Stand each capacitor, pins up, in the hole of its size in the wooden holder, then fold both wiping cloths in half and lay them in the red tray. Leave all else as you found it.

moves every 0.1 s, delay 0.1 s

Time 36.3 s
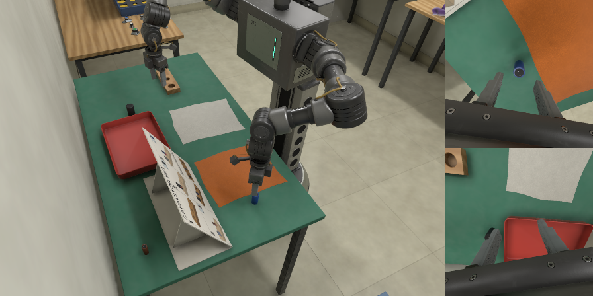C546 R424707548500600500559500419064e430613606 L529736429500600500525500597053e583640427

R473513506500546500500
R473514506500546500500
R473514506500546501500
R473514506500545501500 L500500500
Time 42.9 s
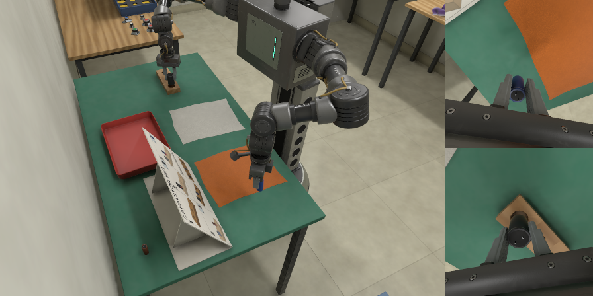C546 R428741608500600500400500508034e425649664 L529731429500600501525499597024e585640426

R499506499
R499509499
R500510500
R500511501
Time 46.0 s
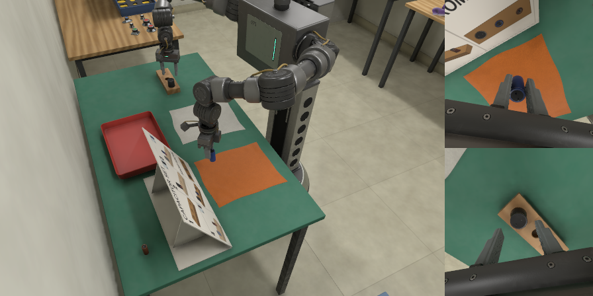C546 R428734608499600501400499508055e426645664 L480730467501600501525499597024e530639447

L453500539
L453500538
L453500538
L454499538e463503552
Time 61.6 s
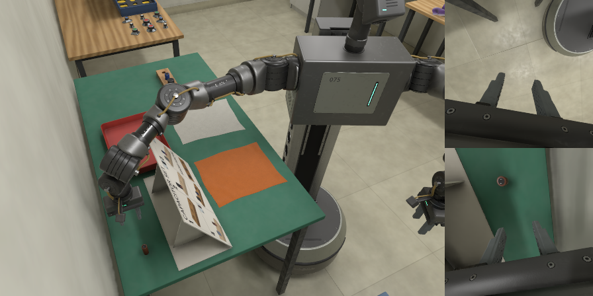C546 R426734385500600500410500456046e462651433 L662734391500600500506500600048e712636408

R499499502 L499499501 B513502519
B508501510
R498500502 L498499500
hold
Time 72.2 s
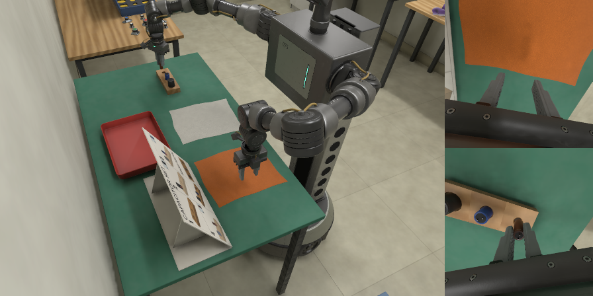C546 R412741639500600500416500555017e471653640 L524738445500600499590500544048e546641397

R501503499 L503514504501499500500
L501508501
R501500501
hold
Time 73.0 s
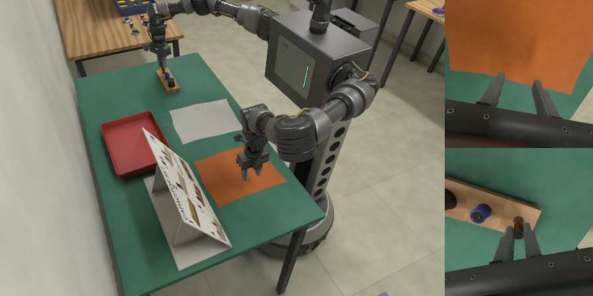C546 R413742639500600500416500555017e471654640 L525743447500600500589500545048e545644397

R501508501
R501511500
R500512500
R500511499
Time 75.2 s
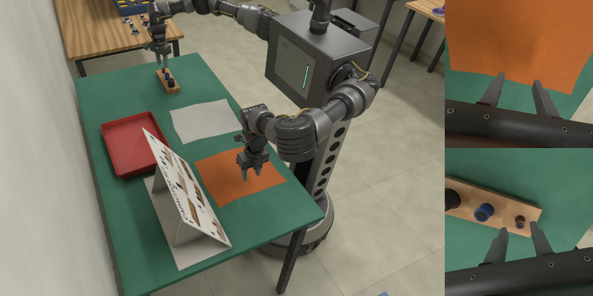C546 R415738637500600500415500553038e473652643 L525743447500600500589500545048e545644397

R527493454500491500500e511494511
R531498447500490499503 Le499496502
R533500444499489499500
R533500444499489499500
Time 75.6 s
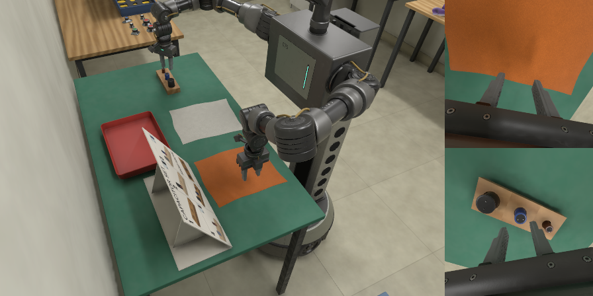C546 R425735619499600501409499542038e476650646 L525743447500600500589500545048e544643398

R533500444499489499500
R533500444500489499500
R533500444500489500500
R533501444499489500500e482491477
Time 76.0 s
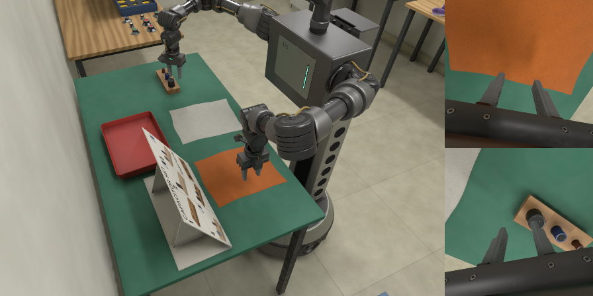C546 R439735598499600501404499528041e473650642 L525743447500600500589500545048e544643398

R533501443499489499503e478489471
R533500444499489499500e476490465
R533500443499489499500e474492457
R533500443500489499500
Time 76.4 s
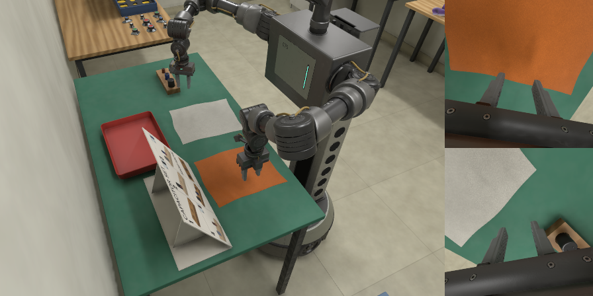C546 R451735576499600500401499514044e464646629 L525743447500600500589500545048e544643398

R533501444500489499500
R533501445500489499500
R533500444499489499500e480490437
R533499444499489499500e485484429
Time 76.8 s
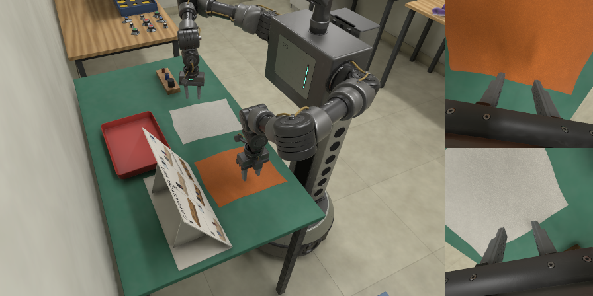C546 R465735554500600501400500499044e454643606 L525743447500600500589500545048e544643398

R533499445500489500503e488486429
R532500445500489500500e494493427
R532500445499489500500e499497429
R532500445499489499500
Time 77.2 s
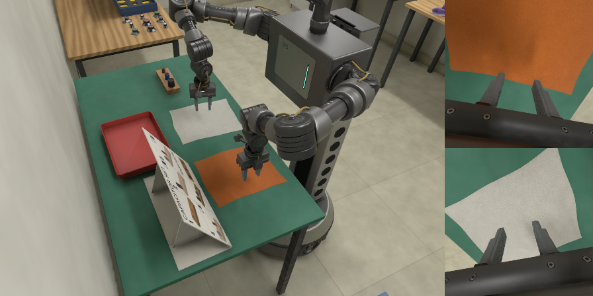C546 R478735533499600500401500484047e452639576 L525743447500600500589500545048e544643398

R532499445500489499500
R533500445500489500500
R533500445500489500500
R531501447499490500503e521499442
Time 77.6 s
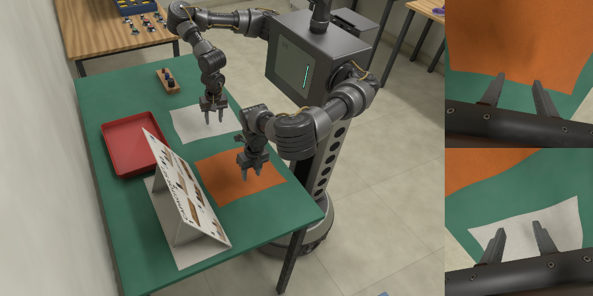C546 R491735511500600500405500469047e457640550 L525743447500600500589500545048e544643398

R528503451499491500500
R524508460499492500500
R518513471500494500500
R511516482500496500500
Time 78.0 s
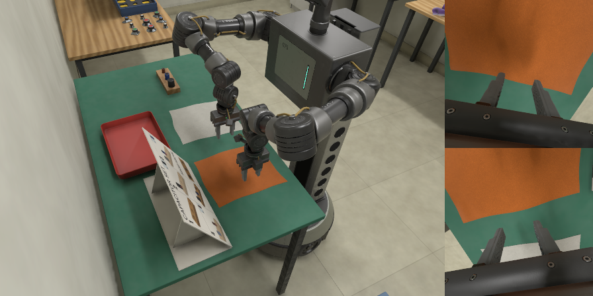C546 R502737493500600500409500458050e465642532 L525743447500600500589500545048e544643398

R504515491
R501511497
hold
hold
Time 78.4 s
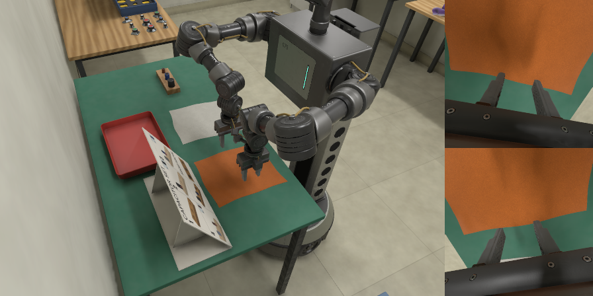C546 R504742490500600500410500456050e467646529 L525743447500600500589500545048e544643398

hold
R500508500 L500507499
R499517499 L499515498
R499525499 L499524498
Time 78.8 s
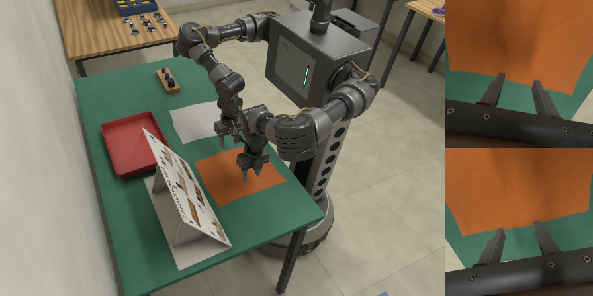C546 R504745489500600500410500456050e467648528 L525746446500600500589500545048e544646398

R499528499499500500500 L500528499500501500500
R500527499 L500527499
R501523500 L500522500
R501515500 L500515500
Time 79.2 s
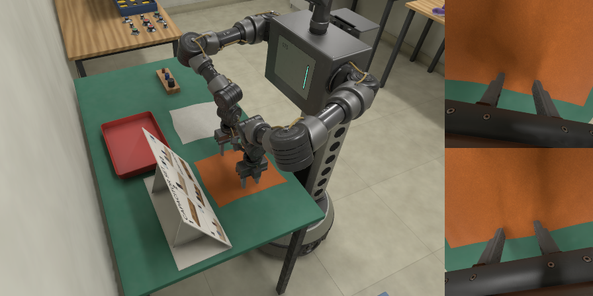C546 R503756489500600499410500456050e467657528 L525756446500600500590500544048e543655398

R500509500 L500509500
L500504500
hold
R500501500500500500497
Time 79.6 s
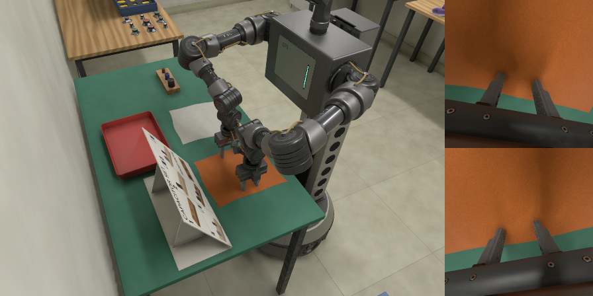C546 R503758489500600499410499456050e467659528 L525758446500600500590500544048e543657398

R500501500500500500496
hold
R500501500500500500503
hold
hold
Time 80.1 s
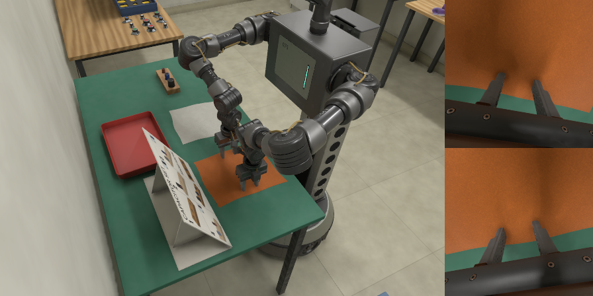C546 R504758489500600499410500456049e467659528 L525758446500600500590500544048e543657398

R500501501500500500490 L501501500500500500490
R500502501500500500490 L501502500500500500490
R500502500500500500490 L501502500500500500490
R500502500500500500490 L500502500500500500490
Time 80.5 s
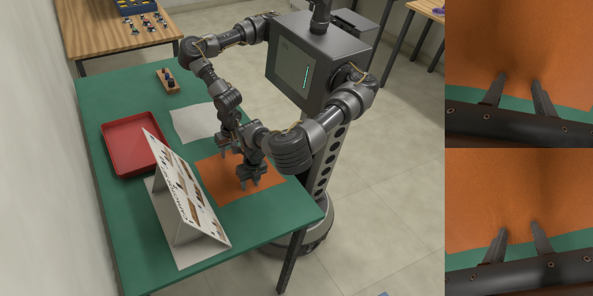C546 R504758489500600499410500456039e467659528 L525758446500600500590500544038e543657398

R499502500500500500490 L499502500500500500490
R499502500500500500490 L499502500500500500490
R499502500500500500490 L499502500500500500490
R499503500500500500490 L499502500500500500490
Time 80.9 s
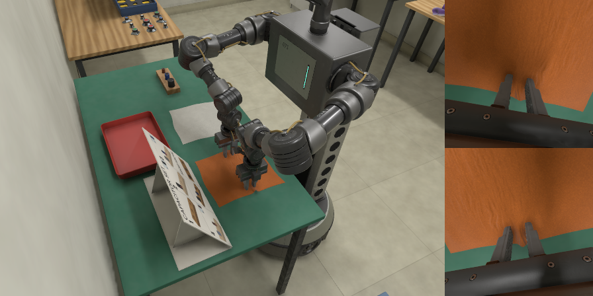C546 R504758489500600499410500456020e467659528 L525758446500600500590500544020e543657398

R499503500500500500490 L499502500500500500490
R499502500500500500494 L500502499500500500494
R499502501500500500494 L500502499500500500494
R499503501 L500503499500500500495
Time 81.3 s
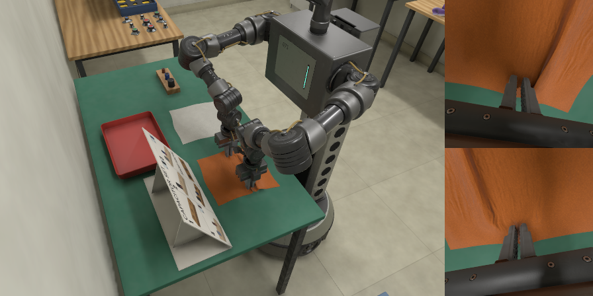C546 R504758489500600499410500456005e467659528 L525758446500600500590500544009e543657398

hold
L500502499
R499502501501500500490
hold
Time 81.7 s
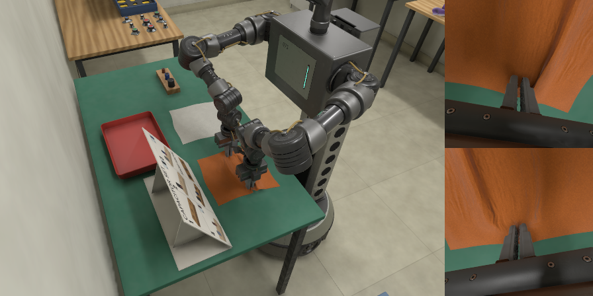C546 R504758489500600499410500456003e467659528 L525758446500600500590500544007e543657398

hold
hold
R499500502 L500499498
R500495502502500500500 L500495498
R500487502 L500487498
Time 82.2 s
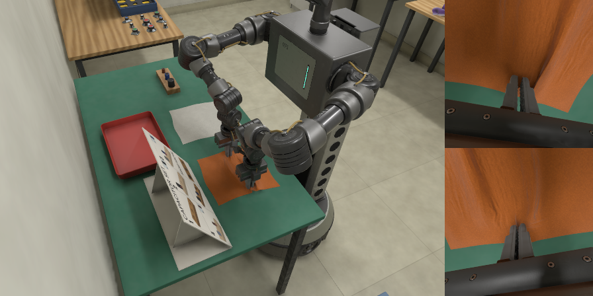C546 R504757489500600500410500455003e467658528 L525757446500600501590500544005e543656398

R500478501 L501479498
R500469500 L500468499
R500462501 L501461500
R499456501 L499456500
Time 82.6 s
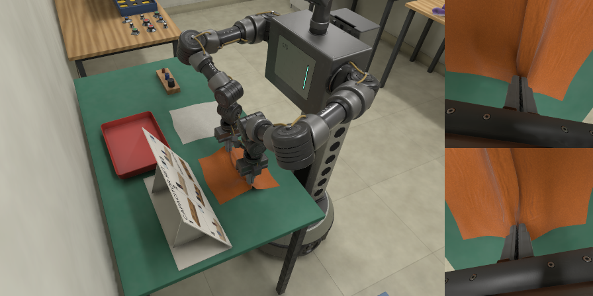C546 R504746489500600501411500455003e467650528 L525746446500600500590500544002e545647397

R497453501e500460508 L498453500e507459503
R492453502500499501500e501455511 L494453502499499500500e505459506
R487455503e503450514 L491455504499498501500e505460509
R479458505499498502500e501455521 L483459508499497501500
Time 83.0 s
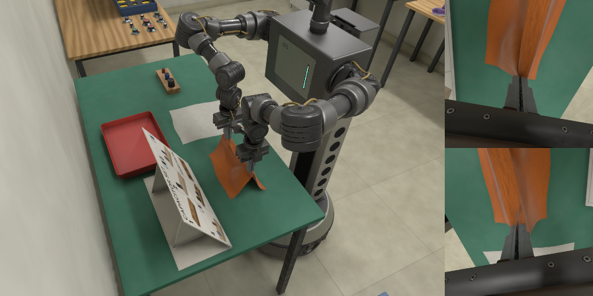C546 R501728490499600500411499455003e467633533 L523728447499600500589501545002e547632398

R471462507499496502500e498463527 L476461510499497501500
R462465509499495503500 L468465513498496502500
R455468510498495503500 L464468514498494503500
R454472511498494503500 L463472515498494504500
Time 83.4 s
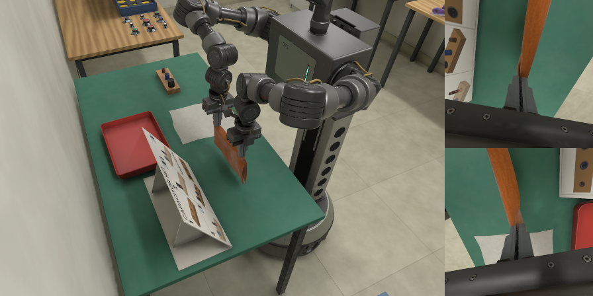C546 R487713492496600498414495450003e465621545 L511713451496600497586505550002e545620406

R456476510498494503500 L465475514498494503500
R463480508499495503500 L470480513498495503500
R470483506499497503500 L475484510498496503500e491484523
R479488504499498503500 L483489506e496484519
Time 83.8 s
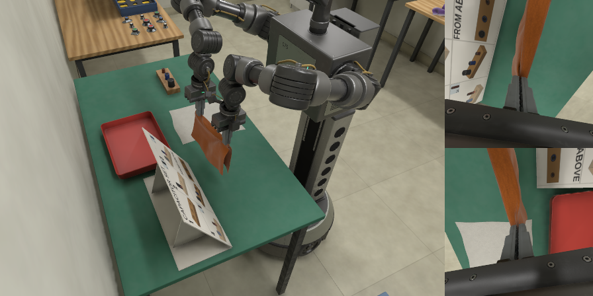C546 R472705496493600495418491444003e463616555 L499705456493600494582509556002e540615415

R487493503500498502500 L490493504499499501500e499487513
R494497502500499501500 L496497502e500494506
Le500497502
hold
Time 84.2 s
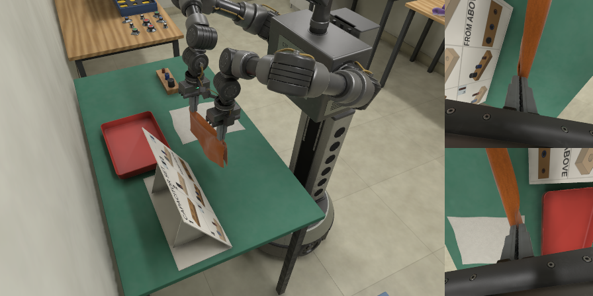C546 R468703496491599494419490443003e463615557 L496703457492599494582510557002e539611419

L500500499
hold
hold
hold
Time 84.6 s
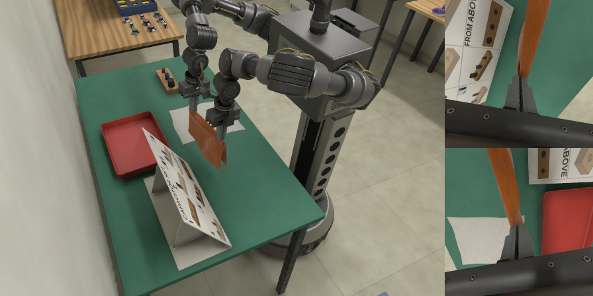C546 R468703496491599494418490443003e463615557 L496703457492599494582510557002e539611419

hold
hold
R500500500
hold
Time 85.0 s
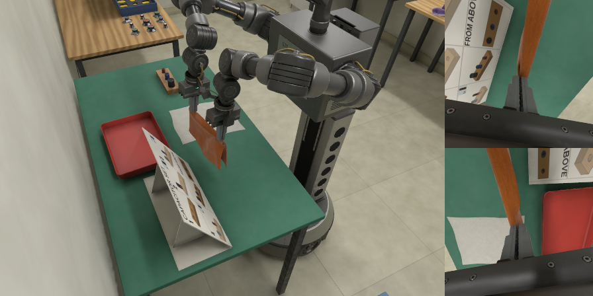C546 R468703496491599494418490443003e463615557 L496703457492599494582510557002e539611419

hold
hold
B501500495
B505500482
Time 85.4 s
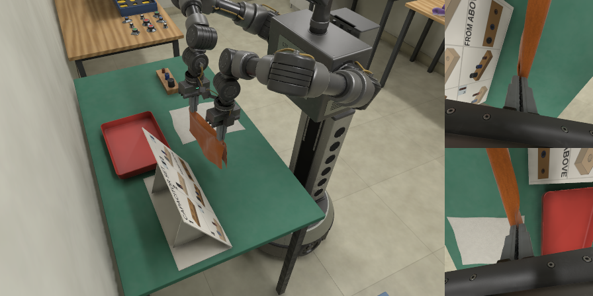C546 R468703497491599494418490443003e463615558 L496703457492599494582510556002e539611419

B510500464
R498501502 L498500502 B515499448
R497501503 B518499439
L498500502 B519499437
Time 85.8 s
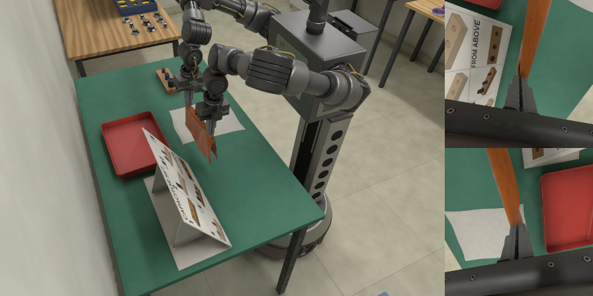C546 R459703512491599496411490455003e463615573 L481703469491599495589510545002e518611425

B517499442
B513499453
B508500470
R502499499 B503500488
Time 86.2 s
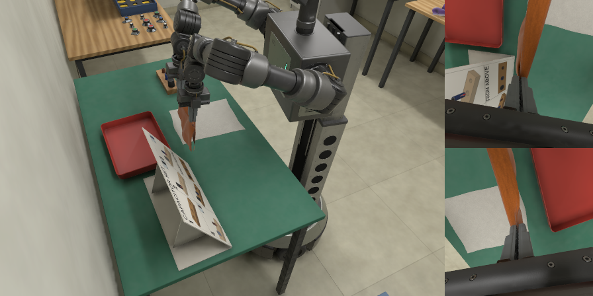C546 R452703529490599497406490468003e464615589 L467703483491599496594510532002e499611434

R501499498 L502500498
hold
R500500499
hold
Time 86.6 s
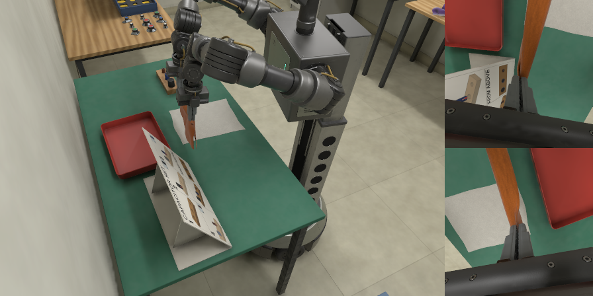C546 R452703528490599497406490468003e465615589 L468703483490599496594510531002e498611434

hold
hold
hold
hold
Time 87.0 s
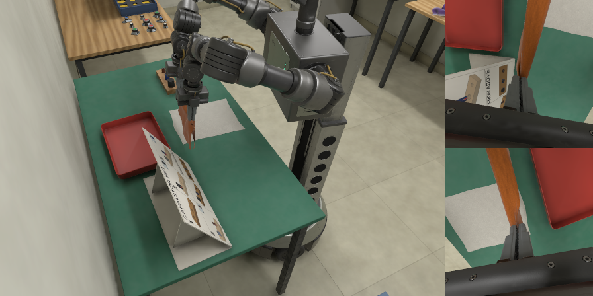C546 R452703529490599497406490468003e464615589 L467703483490599496594510531002e498611434

hold
hold
hold
hold
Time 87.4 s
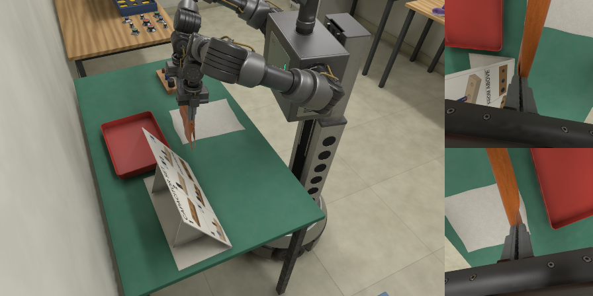C546 R452703529490599497406490468003e464615588 L467703483490599496594510531002e498611434

hold
hold
hold
hold
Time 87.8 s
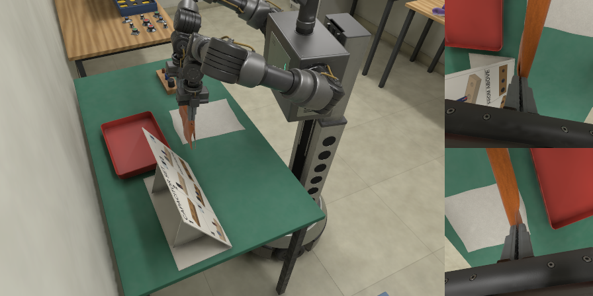C546 R452703529490599497406490468003e464615589 L467703483490599496594510531002e498611434

hold
hold
hold
hold
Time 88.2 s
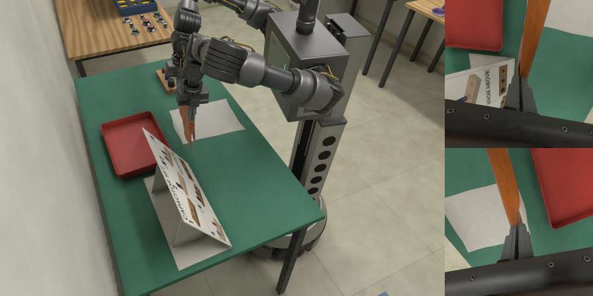C546 R452703529490599497406490468003e464615589 L467703483490599496594510531002e498611434

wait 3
R495501501499500501500 L496500501500500501500
R489503502498499502500 L490501502499499502500
R478505504498499504500 L480503504498498504500
R468506505497498507500 L471505507497497507500
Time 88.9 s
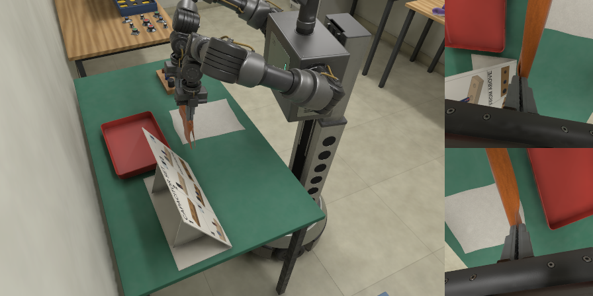C546 R448704529488599495406487468003e464616590 L464704484488599495594513532002e497612437

R455507507496497509500 L461507510496497509500
R447508508496495511500 L454508511496496511500
R441509509496495513500e496513513 L450509511496495512500
R440510508495495514500e496514513 L448510511495495513500e490512536
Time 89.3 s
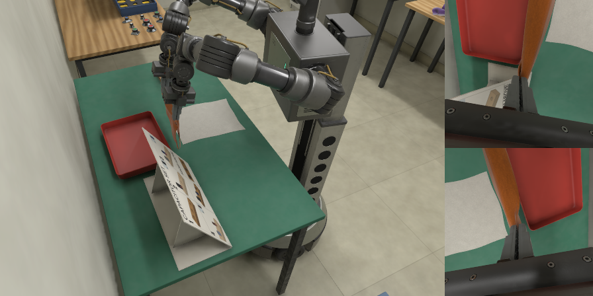C546 R428707532475596489411473463003e462621595 L447707488475596489589527536002e493616447

R440509505495496514500e495516511 L447510509495496514500e490514537
R440508503494496514500e494519508 L446509506494496514500
R441508499494497514500 L447509501494496514500
R442509494494497515500 L446510496494497515500
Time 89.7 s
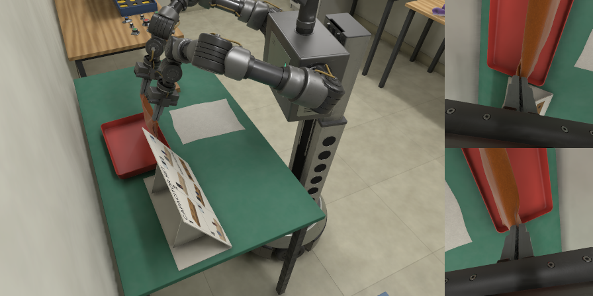C546 R405711533460589480419455462003e460628598 L426711490460589480581545538002e489623462

R443509488494498515500 L447510491494498516500e489536513
R444510483493498516500 L447510485494499516500e488541507
R446510479493499516500 L448511480493499515500e491542504
R449510477492500516500 L448510478493500515500e493540504
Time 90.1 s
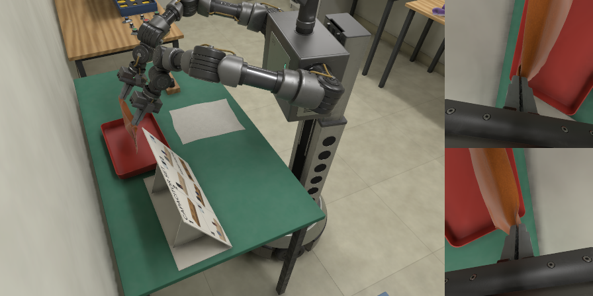C546 R383715527444578472431437464003e457639594 L405715484444578472569563535002e485637466

R456511479493500514500 L456512480493500514500e495538504
R465512483494500511500 L465513482495500512500e495534502
R480516489 L480517489497500507500e497529501
R495518495 L494519496499500502500e499521500
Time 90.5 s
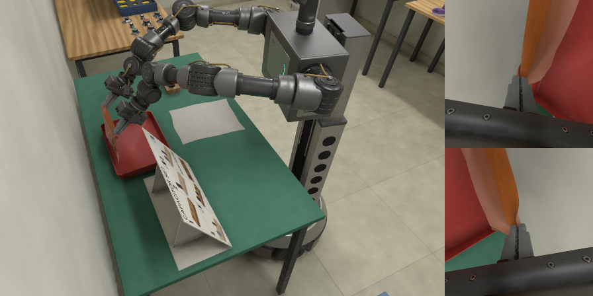C546 R369720520434567466440426470003e455650586 L391720478434567466560574531002e483651467

R510522503501500498500 L510522504501500498500
R521524509503500495500 L520524510503500495500
R526526513504500492500 L527527513504500492500
R528527514504500491500 L528527513504500491500
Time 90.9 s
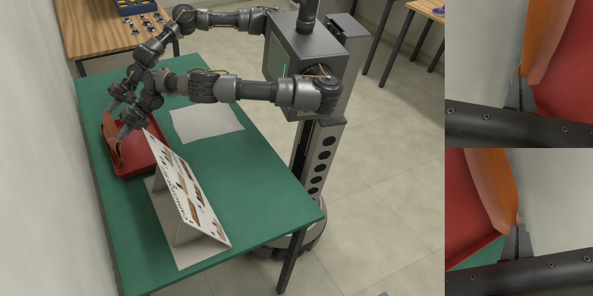C546 R375730523438571468436430467003e455653589 L397730481438572468564570533002e483655466

R528527513504500491500 L528527513504500491500
R528527513505500491500 L528527513504500492500
R528526514505500491500e500501505 L528526514504500492500e499507497
R528526514504500491500e499501504 L528526513504500491500e500509499
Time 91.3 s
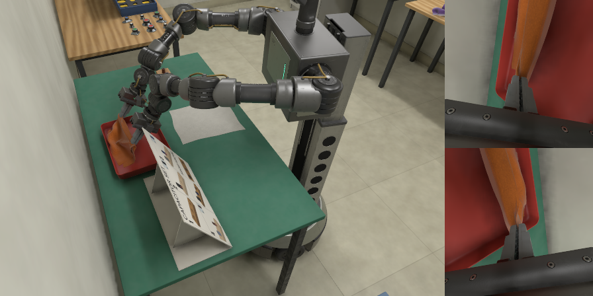C546 R386740529447580473429440463003e455655592 L408740486446580473571560536002e483659465

R527525513504500492500 L527526513504500491500
R527525513504500492500 L526525513504499491500
R523522512504500493500 L523522511504500493500
R519518509503500494500 L519518509503500494500
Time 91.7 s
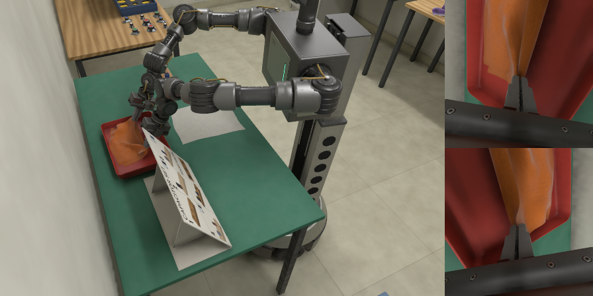C546 R396750534455587477423450461003e455656594 L418750491456587477577550540002e483664465

R514513506502500495500 L514512506502500496500
R509508504502500497500 L509508504501500497500
R504503502 L504503502501500498500
hold
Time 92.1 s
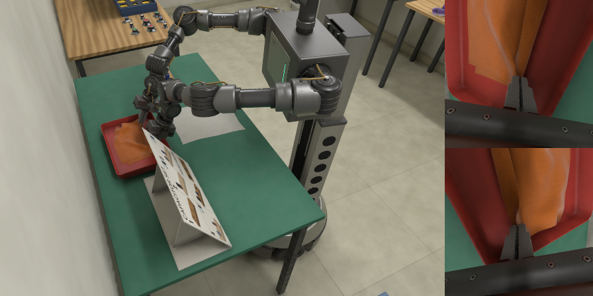C546 R400754536459589479421454459003e455658595 L422754493459589479579545540002e483666464

R500500500
hold
L500500500
R499498499 L499499499
R496496497499500501500 L497496497499500501500
R491490494498499502500 L491490493498499503500
